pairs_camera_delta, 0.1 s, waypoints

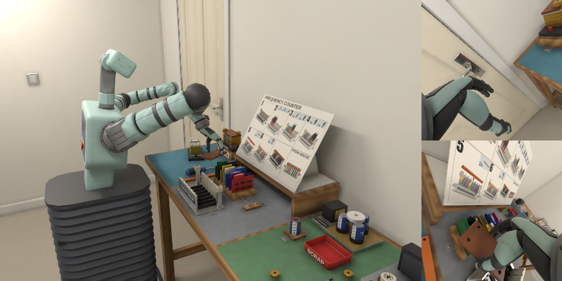R 17 53 1395, 3 94 33, 75 19 -63, 51, tips 13 6 105, 18 70 105, 3 71 105. L -133 -147 1964, 3 94 33, -91 16 -38, 66, tips 13 0 104, 18 -78 105, 3 -79 106. Base. Camera 658, -2 -94 -33

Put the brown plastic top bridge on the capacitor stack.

R: position x=-38 y=-37 z=+114 rotation rx=-0.2 ry=-16.3 rz=-5.4 grip=-14 thumb thumb_x=+1 thumb_y=+13 thumb_z=-1 index index_x=+0 index_y=-9 index_z=-1 middle middle_x=+0 middle_y=-5 middle_z=-1 | L: position x=+0 y=+0 z=+0 rotation rx=+0.0 ry=+0.3 rz=+0.2 grip=-1 thumb thumb_x=+0 thumb_y=+0 thumb_z=+0 index index_x=+0 index_y=+1 index_z=+0 middle middle_x=+0 middle_y=+0 middle_z=+0 | base forward=+0 left=-1 turn_left=+0.0
